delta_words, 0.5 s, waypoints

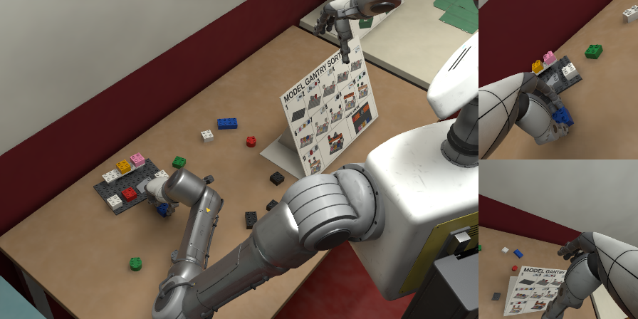R 277 805 1130, 0 100 0, -37 0 93, 104, tips 9 -10 133, 25 112 135, 7 113 135, -11 113 131. L -126 1284 980, 0 100 0, 69 0 -72, 25, tips 15 -31 134, 25 -72 135, 7 -72 135, -11 -46 60. Base. Camera 1306, 5 74 67, 100 -7 0

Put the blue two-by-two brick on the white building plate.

R right 0 tipaway 0 L left 17 up 56 away 9 close 14t505459481i498522492m499521490r500500500 B500500500
